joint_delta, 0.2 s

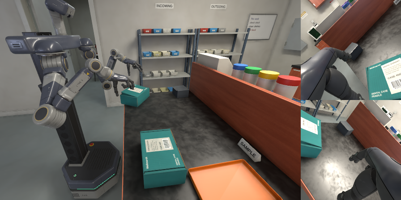R joints 69 55 -68 127 63 -78 7, 425 -165 1025, 17 12 -98, 80 57 21, 87, tips 15 -3 125, 23 97 127, 7 101 126, -10 40 67, -22 39 60. L joints 34 25 -17 131 29 -99 -7, 450 230 1037, 31 -6 -95, -93 19 -31, 96, tips 15 12 123, 24 -106 124, 7 -106 126, -10 -40 66, -21 -39 59. Torso joints 581. Base. Camera 594 -939 1337, -1 90 -44, 100 1 -2

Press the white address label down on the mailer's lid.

R427457434568314491651483t500511500i500495499m500489500r500501499l500500500 L562522555477584470440500t500499500i500500500m500500500r500500500l500500500 B500500500
